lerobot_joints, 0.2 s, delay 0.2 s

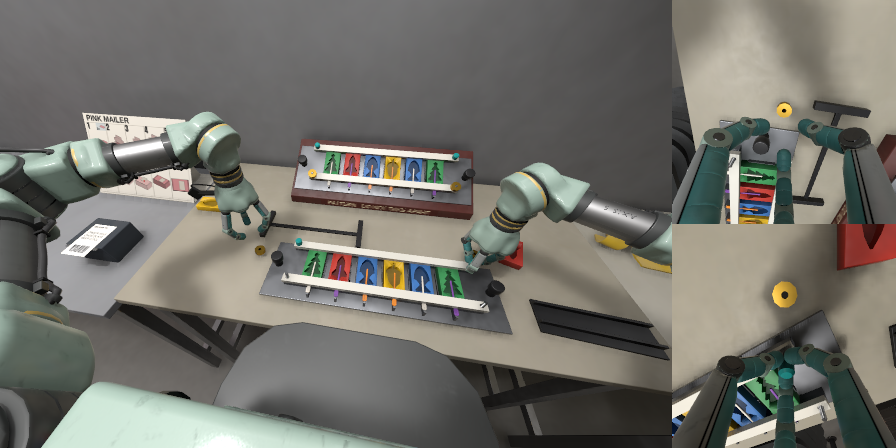R joints 84 52 -89 106 -128 105 -9, 478 -280 54, 1 0 -100, -87 -49 -1, 9, tips 0 -9 144, 12 3 143, -13 10 146. L joints 94 57 -92 111 -123 110 58, 454 300 110, 0 0 -100, 77 64 0, 38, tips 0 27 147, 23 -14 147, -23 -14 147. Torso joints 356. Base. Camera 102 14 541, 68 11 -73, 16 -99 0
{"right_j1.pos": 84.3, "right_j2.pos": 52.4, "right_j3.pos": -89.3, "right_j4.pos": 106.3, "right_j5.pos": -128.0, "right_j6.pos": 105.0, "right_j7.pos": -8.7, "right_grip.pos": 6, "right_thumb_x.pos": 0.0, "right_thumb_y.pos": -9.2, "right_thumb_z.pos": 143.8, "right_index_x.pos": 12.1, "right_index_y.pos": 2.5, "right_index_z.pos": 142.6, "right_middle_x.pos": -12.6, "right_middle_y.pos": 10.2, "right_middle_z.pos": 146.4, "left_j1.pos": 93.5, "left_j2.pos": 57.0, "left_j3.pos": -91.5, "left_j4.pos": 111.0, "left_j5.pos": -123.3, "left_j6.pos": 110.2, "left_j7.pos": 58.1, "left_grip.pos": 27, "left_thumb_x.pos": 0.0, "left_thumb_y.pos": 26.9, "left_thumb_z.pos": 146.6, "left_index_x.pos": 23.5, "left_index_y.pos": -13.5, "left_index_z.pos": 146.9, "left_middle_x.pos": -23.3, "left_middle_y.pos": -13.6, "left_middle_z.pos": 146.8, "t1.pos": 356.1, "forward.pos": 0.0, "left.pos": 0.0, "turn_left.pos": 0.0}

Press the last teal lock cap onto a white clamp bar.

{"right_j1.pos": 84.9, "right_j2.pos": 52.5, "right_j3.pos": -89.5, "right_j4.pos": 106.5, "right_j5.pos": -127.6, "right_j6.pos": 105.6, "right_j7.pos": -9.2, "right_grip.pos": 0, "right_thumb_x.pos": 0.0, "right_thumb_y.pos": -4.8, "right_thumb_z.pos": 142.4, "right_index_x.pos": 3.7, "right_index_y.pos": 1.7, "right_index_z.pos": 140.5, "right_middle_x.pos": -2.5, "right_middle_y.pos": 1.2, "right_middle_z.pos": 140.5, "left_j1.pos": 93.6, "left_j2.pos": 57.0, "left_j3.pos": -91.5, "left_j4.pos": 111.1, "left_j5.pos": -123.3, "left_j6.pos": 110.3, "left_j7.pos": 58.1, "left_grip.pos": 27, "left_thumb_x.pos": 0.0, "left_thumb_y.pos": 27.0, "left_thumb_z.pos": 147.1, "left_index_x.pos": 22.9, "left_index_y.pos": -13.3, "left_index_z.pos": 147.0, "left_middle_x.pos": -23.4, "left_middle_y.pos": -13.7, "left_middle_z.pos": 146.7, "t1.pos": 355.7, "forward.pos": 0.0, "left.pos": 0.0, "turn_left.pos": 0.0}
